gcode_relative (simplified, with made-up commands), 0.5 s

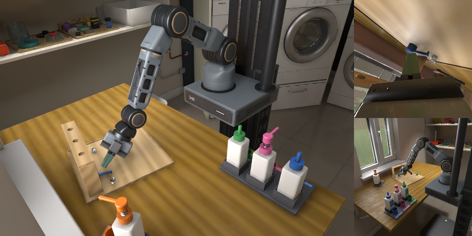R 657 27 57, 72 -1 -69, -54 62 -57, 0. Base. Camera 849 693 647, -51 -66 -55, -77 64 -5

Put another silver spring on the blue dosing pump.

G91 G1 X-6.2 Y-46.5 Z-5.9 A-21.5 B22.0 C31.0 S33.0
